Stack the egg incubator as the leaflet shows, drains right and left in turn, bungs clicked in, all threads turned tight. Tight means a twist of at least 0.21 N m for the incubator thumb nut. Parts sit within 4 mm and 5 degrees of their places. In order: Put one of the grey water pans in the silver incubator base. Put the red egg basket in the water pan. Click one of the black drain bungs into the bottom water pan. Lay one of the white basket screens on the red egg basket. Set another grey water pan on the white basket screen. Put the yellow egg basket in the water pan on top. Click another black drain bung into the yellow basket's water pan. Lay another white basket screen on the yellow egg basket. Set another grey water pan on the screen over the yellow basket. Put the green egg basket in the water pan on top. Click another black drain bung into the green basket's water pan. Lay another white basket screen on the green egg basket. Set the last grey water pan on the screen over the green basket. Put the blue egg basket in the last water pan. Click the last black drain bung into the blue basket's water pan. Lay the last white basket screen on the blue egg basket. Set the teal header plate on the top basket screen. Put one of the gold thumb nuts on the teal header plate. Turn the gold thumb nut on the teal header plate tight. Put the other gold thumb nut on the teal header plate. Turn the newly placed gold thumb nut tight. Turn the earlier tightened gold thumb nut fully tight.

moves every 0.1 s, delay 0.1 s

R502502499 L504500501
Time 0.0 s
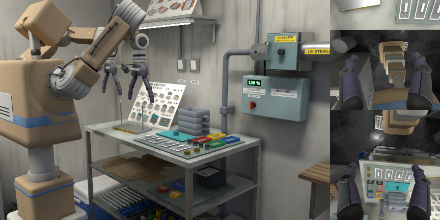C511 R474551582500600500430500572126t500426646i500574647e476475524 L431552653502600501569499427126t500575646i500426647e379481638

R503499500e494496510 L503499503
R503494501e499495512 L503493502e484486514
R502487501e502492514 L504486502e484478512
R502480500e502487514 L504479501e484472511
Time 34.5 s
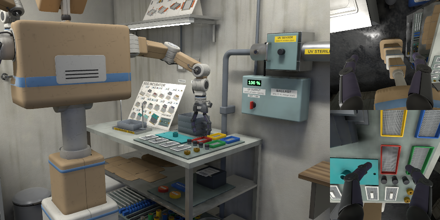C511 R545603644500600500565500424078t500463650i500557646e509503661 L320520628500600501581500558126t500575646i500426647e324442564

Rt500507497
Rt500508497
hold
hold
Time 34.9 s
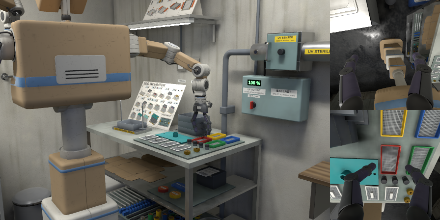C511 R545603644500600500565500424068t500472647i500557646e509503661 L320520628500600501581500558126t500575646i500426647e324442564

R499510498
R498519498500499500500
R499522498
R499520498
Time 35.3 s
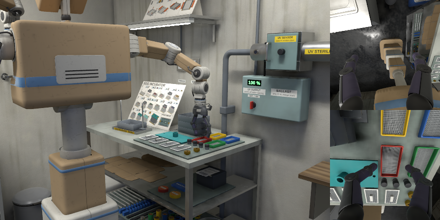C511 R544608644500600500565500424067t500473646i500557646e510504659 L320520628500600501581500558126t500575646i500426647e324442564

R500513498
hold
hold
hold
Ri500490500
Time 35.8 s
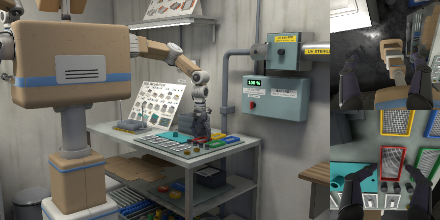C511 R544611644500600500565500424067t500473646i500557646e511505658 L320520628500600501581500558126t500575646i500426647e324442564

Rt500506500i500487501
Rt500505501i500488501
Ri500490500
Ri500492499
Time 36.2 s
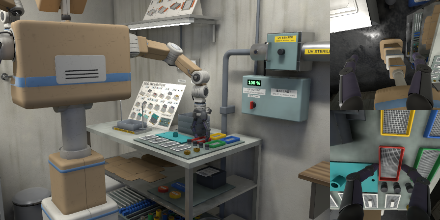C511 R544611644500600500565500424053t500477647i500546647e511505658 L320520628500600501581500558126t500575646i500426647e324442564

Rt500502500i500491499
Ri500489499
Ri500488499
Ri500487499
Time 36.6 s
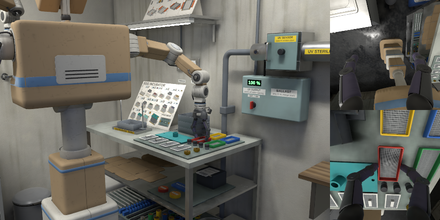C511 R544611644500600500565500424052t500476647i500544646e512505658 L320520628500600501581500558126t500575646i500426647e324442564

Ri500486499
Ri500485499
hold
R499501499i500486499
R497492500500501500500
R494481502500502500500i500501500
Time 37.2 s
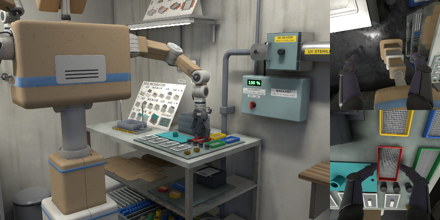C511 R544610644500600500565500424051t500474648i500541647e510504659 L320520628500600501581500558126t500575646i500426647e324442564

R485473509500506500500i500504500
R475469516500511501500i500512500
R467468522501514500500i500507500
R463470525501516500500i500501500
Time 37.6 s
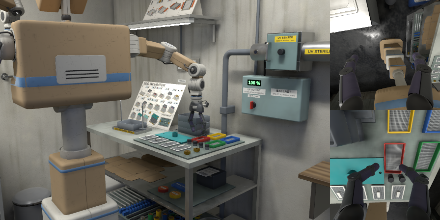C511 R538601648500600500559500419048t500478647i500543647e502502666 L320520628500600501581500558126t500575646i500426647e324442564

R462471526501517501500i500497500
R462471526501517501500
R461471526500517501500
R460471526500517501500
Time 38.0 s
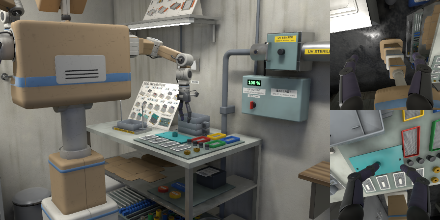C511 R521587660501600501536501407049t500478647i500544647e479491676 L320520628500600501581500558126t500575646i500426647e324442564

R461471525500517501500i500499500
R462471525501517501500
R463472525501517501500
R462473526500517500500
